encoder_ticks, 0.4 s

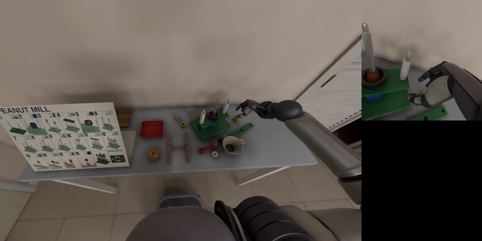R joints 131 99 53 119 -102 -51 54, 468 -298 136, 15 45 -88, 95 -32 0, 19, tips 13 17 105, 13 62 105, 6 36 62, -9 33 56. Torso joints 761. Base. Head -4 54. Camera 123 -8 574, 59 -4 -81, -7 -100 0
3534,3169,2654,3407,892,1464,2660,19,13,17,105,13,62,105,6,36,62,-9,33,56,761,0,0,2048,2005,2662

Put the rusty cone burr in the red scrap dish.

3562,3041,2680,3420,963,1452,2704,19,13,16,105,13,62,105,6,36,62,-9,33,55,761,0,0,2048,2005,2662
